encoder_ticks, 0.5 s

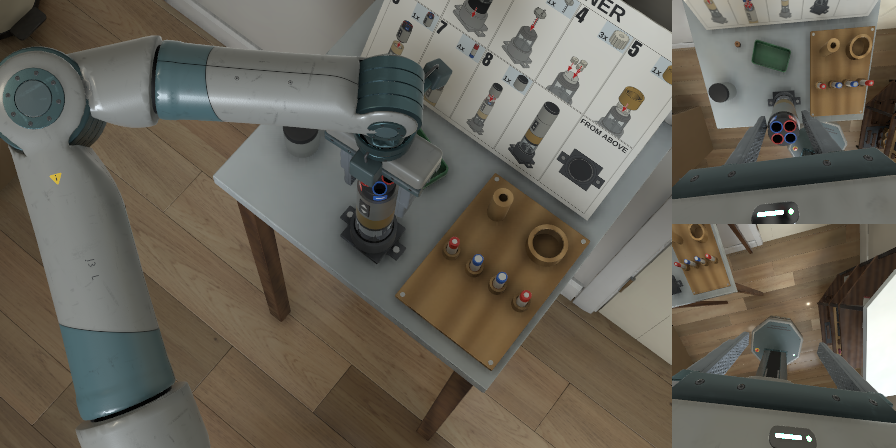R joints 126 20 -80 109 -50 98 -85, 398 -20 330, 0 0 -100, 0 -100 0, 128. L joints -20 112 29 115 110 -87 59, 459 474 162, 1 1 -100, 42 -91 -1, 66. Torso joints 617. Camera 202 125 1253, 16 29 -94, 87 -50 -1
3484,2273,1138,3291,1478,3160,1086,128,1815,3318,2375,3359,3304,1054,2719,66,617

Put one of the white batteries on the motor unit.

3483,2273,1138,3292,1477,3160,1086,128,1853,3364,2414,3299,3377,989,2691,66,618
